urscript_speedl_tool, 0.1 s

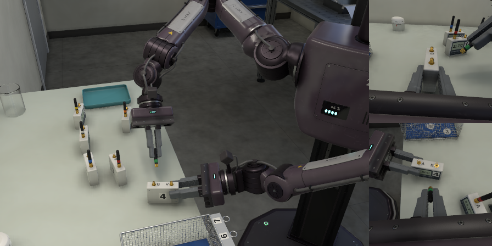R -71 605 752, 12 72 -68, -96 -8 -25, 8. L -19 654 667, -98 21 -1, -1 0 100, 24. Camera 692, 1 56 83, 100 -1 0

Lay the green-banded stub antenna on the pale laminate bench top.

speedl(in_tool([-0.116, 0.000, 0.107, 0.07, 0.23, 0.26]), a=5) # right
rq_move(238) # right
speedl(in_tool([0.000, -0.001, 0.000, 0.00, 0.00, 0.00]), a=5) # left
rq_move(255) # left
